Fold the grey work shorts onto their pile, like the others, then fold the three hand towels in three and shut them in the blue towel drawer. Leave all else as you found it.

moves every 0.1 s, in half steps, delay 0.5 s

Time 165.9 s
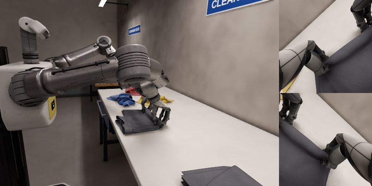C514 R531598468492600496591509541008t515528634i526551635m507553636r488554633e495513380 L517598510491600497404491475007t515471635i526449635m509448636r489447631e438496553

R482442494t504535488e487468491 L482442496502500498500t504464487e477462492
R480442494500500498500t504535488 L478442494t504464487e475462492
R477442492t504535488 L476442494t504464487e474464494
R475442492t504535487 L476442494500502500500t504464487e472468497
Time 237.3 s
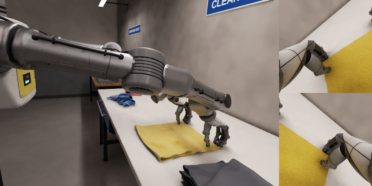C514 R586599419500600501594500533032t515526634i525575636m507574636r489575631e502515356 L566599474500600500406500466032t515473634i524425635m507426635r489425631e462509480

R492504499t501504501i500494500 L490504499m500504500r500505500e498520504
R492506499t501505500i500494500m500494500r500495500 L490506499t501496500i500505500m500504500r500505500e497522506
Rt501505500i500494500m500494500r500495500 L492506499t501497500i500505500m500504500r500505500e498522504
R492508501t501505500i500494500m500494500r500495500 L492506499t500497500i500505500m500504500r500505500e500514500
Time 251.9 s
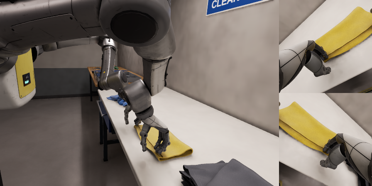C514 R515591394484599494593517533035t514525634i524577635m506576636r489577632e498483319 L494591451484599495407483467035t514475634i525424636m506424635r489423632e448482510

R525430508501500494500 L525430510503500492500e482454494
R533430513503500492500 L533428513503500492500e480454494
R539430516503500492500 L539430514503500492500e482458494
R543434516503500494500 L543436516503500494500e487464493
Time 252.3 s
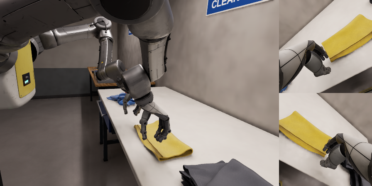C514 R515578394486599495593515533035t514525634i524577635m506576636r489577632e494475315 L493578455486599495407485467035t514475634i525424636m506424635r489423632e443471513

R541444516503500494500 L541444516503500494500
R531460513 L531458513
R519474508 L519472508
R508486505500500498500 L508486505500500498500
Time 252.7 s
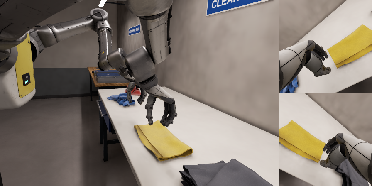C514 R520563396491600497594510533035t514525634i524577635m506576636r489577632e491468313 L499563457491600497406490467035t514475634i525424636m506424635r489423632e439460513

hold
R498498502 L498498500
hold
hold
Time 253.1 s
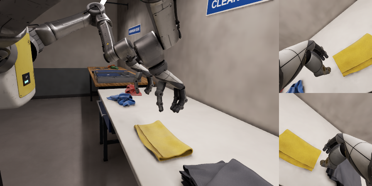C514 R529552399494600498594506533035t514525634i524577635m506576636r489577632e490464313 L507552460494600498406494466035t514475634i525424636m506424635r489423632e436454512

hold
B500501500
B500505500
B500512500
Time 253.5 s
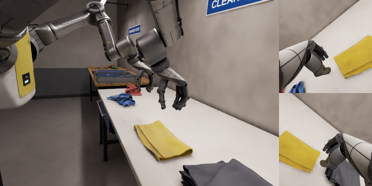C514 R531550399495600498594505533035t514525634i524577635m506576636r489577632e490464313 L509550460495600498406495467035t514475634i525424636m506424635r489423632e436453512

R496496504 B500520500
B500527500
B500533500
B500539500
B500545500
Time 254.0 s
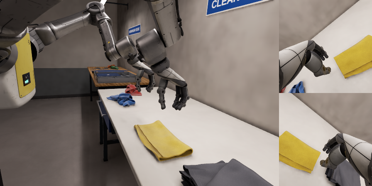C514 R530551400495600499594505533035t514525634i524577635m506576636r489577632e490464314 L509550461495600499406495466035t514475634i525424636m506424635r489423632e435453512

B500551500
B500556500
B500561500
B500564500
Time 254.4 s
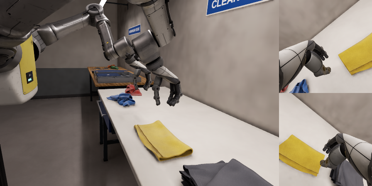C514 R526550412495600498594505533035t514525634i524577635m506576636r489577632e486463324 L504550473495600498406495466035t514475634i525424636m506424635r489423632e432453522

B500568500
B500571500
B501574500
B501574500
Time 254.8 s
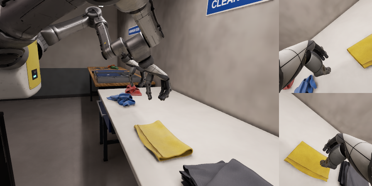C514 R519550432495600499594505533035t514525634i524577635m506576636r489577632e479464344 L497550493495600498406495467035t514475634i525424636m506424635r489423632e425453542

B500576500
B500576500
B500575500
B500574500
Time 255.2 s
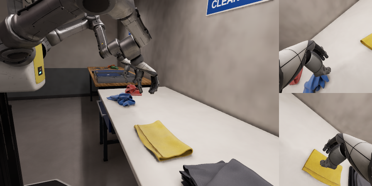C514 R509550459495600499594505533035t514525634i524577635m506576636r489577632e470464370 L487550520495600498406495467035t514475634i525424636m506424635r489423632e415453568

B500572500
B500569500
B500566500
B500563500
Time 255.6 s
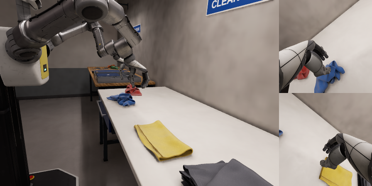C514 R499550489495600498594505533035t514525634i524577635m506576636r489577632e459464399 L477550550495600498406495467035t514475634i525424636m506424635r489423632e405453598

B500559500
B500554500
B500549500
B500543500
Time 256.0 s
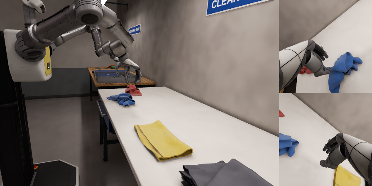C514 R489550518495600498594505533035t514525634i524577635m506576636r489577632e449464428 L467550579495600498406495467035t514475634i525424636m506424635r489423632e395453627

B501537500
B501531500
B500524500
B500517500
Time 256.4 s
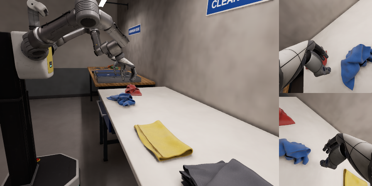C514 R481550540495600498594505533035t514525634i524577635m506576636r489577632e441464452 L459550601495600498406495467035t514475634i525424636m506424635r489423632e387453650

B500510500
hold
hold
hold
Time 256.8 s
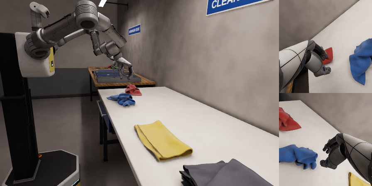C514 R476550554495600498594505533035t514525634i524577635m506576636r489577632e436464467 L454550616495600498406495467035t514475634i525424636m506424635r489423632e382453665

hold
hold
hold
hold
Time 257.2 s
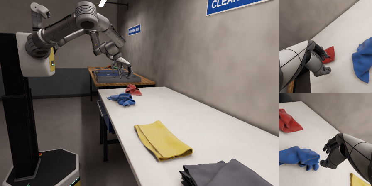C514 R475550558495600498594505533035t514525634i524577635m506576636r489577632e434464471 L453550619495600498406495467035t514475634i525424636m506424635r489423632e380453670

hold
R504502504500504500500t500502500m500498500r500498500 L493504493500502500500t500499500i500502500m500501500r500502500
R509508509500508498500t501505500i500496500m500495500r500495500 L487514487500504498500t501496501i500505500m500504500r500505500
R520520518500514496500r500495500 L480528474500508498500m500505500r500505500
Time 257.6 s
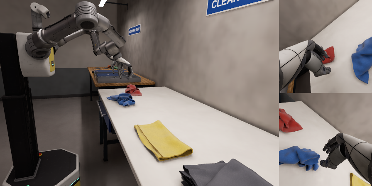C514 R475550557495600498594505533035t514525634i524577635m506576636r489577632e434464471 L453550618495600498406495467035t514475634i525424636m506424635r489423632e380453670

R528530527500518496500i500495500 L473542463500510496500t501496500i500503500
R533540535500524496500t500503499i500499500m500498499 L468556453500514496500t500494499i500504499
R535546539501528494500t501507498i500497499m500497499 L465566447501516494500t500498500i500501500e537554485
R531550539501530494500t500499500i500499500m500500499 L465568445501518494500
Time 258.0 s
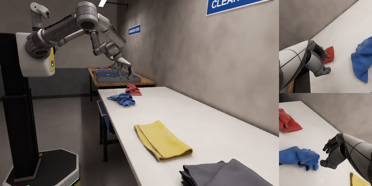C514 R476551558495600499595505532033t515527634i524576635m506575636r489576632e434464472 L452551617495600498406495467034t514474634i525425636m506424635r489424632e380453670

R525554538500530496500t500498501m500501500 L467570445500518496500
R520558540500530502500 L469572447500520498500t500501500
R517560540499528506500 L472574449498520500500e532572483
R513556537501524508500 L478568458498520500500e526564482
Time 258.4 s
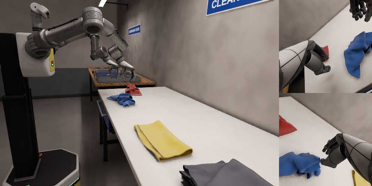C514 R482558564497600500598503517023t515532634i524572635m506570635r489572632e439467481 L447561609497600500403497475023t515468634i525430635m506429635r489429632e384460669

R507550533501520506500 L481558464498518500500
R502536522502514504500 L484540472498512500500
R499522514500508502500 L489526483500508500500
L495510493
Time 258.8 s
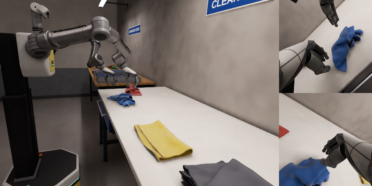C514 R488570572496600500600504496024t515531634i524571635m506571635r489572632e444475496 L441576597500600501401500489024t515469634i525430636m506429635r489429632e392473665

R496502502500502500500
hold
hold
hold
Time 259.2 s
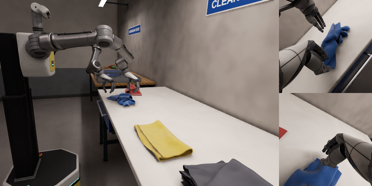C514 R490580578492600502598509483024t515531634i524571635m506571635r489572632e447484507 L438587591500600500400500500024t515470634i525430636m506429635r489429632e397484662

hold
R500496500 L500498500
hold
hold
hold
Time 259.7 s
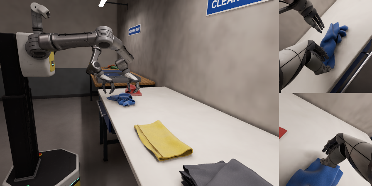C514 R489581578491600502598509482024t515531634i524571635m506571635r489572632e447485508 L438588590500600500400500501024t515470634i525430636m506429635r489429632e397486661

R498502500 L498502500
R498508498 L498504500
R498516498 L498508500
R498522498 L498512500
R498528498 L496518500
R496532498 L496520500e505518494
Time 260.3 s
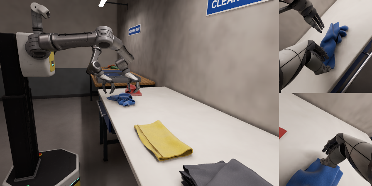C514 R490581578491600502598509482024t515531634i524571635m506571635r489572632e447485508 L438588590500600500400500501024t515470634i525430636m506429635r489429632e397486661

R496534498 L498522500
R498532498 L500520500
R498534496 L498520500
R498532498 L498520500
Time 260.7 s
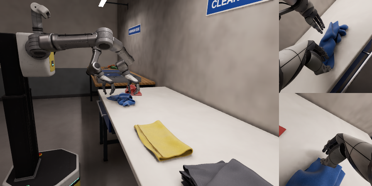C514 R490585578491600501598509482024t515531634i524571635m506571635r489572632e447487509 L438590590500600500400500501024t515470634i525430636m506429635r489429632e398488661

R496530498 L498518500
R496526498 L498516500
R498518498 L496510500
R498510498 L496506500
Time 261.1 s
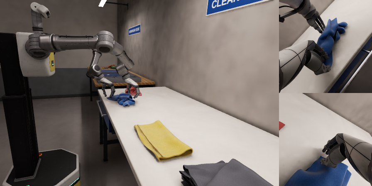C514 R490592577491600501598509482024t515531634i524571635m506571635r489572632e448492510 L438595590500600500400500501024t515470634i525430636m506429635r489429632e398492661

R498504500
hold
Lm501501501
hold
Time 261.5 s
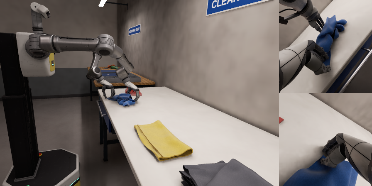C514 R490598577491600501598509482024t515531634i524571635m506571635r489572632e448496511 L439599590500600500400500501024t515470634i525430636m506429635r489429632e399496661

Rt500502500i500499500m500499500r500498500 Lt500498500i500502500r500502500
R498504500t501506500i500495500m500496500r500495500 L498504500t501495500i500506500m500504500r500506500
Rr500494500 L500506500t501495500m500505500
R496506500t501507500i500495500m500496500r500494500 L500508500t501495500i500506500r500506500
R496508500t501507499i500495500m500496500r500494500 L498508502t501496500i500506500m500504501r500506500
Rt500502499i500495500m500496500r500494500 L498508502t501496500i500506500m500504501r500506500
